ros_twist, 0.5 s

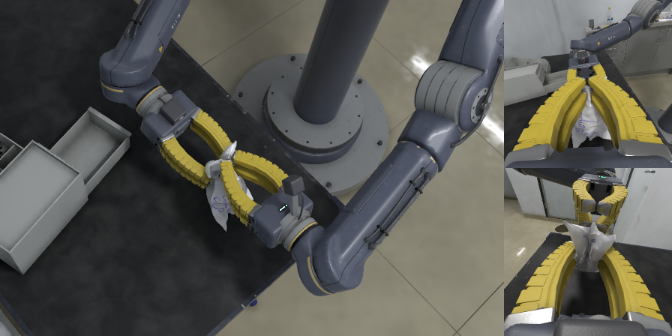R 685 157 94, -2 98 -20, 100 2 -1, 36. L 688 176 152, -10 -99 -13, -99 10 0, 3. Camera 1103 449 1115, -40 -22 -89, -68 73 12

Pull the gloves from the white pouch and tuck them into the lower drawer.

right_twist: {linear: {x: 0.000, y: 0.000, z: 0.000}, angular: {x: 0.00, y: 0.00, z: 0.00}}
right_gripper: {position: 0.024}
left_twist: {linear: {x: 0.000, y: 0.000, z: 0.000}, angular: {x: 0.00, y: 0.00, z: 0.00}}
left_gripper: {position: 0.000}
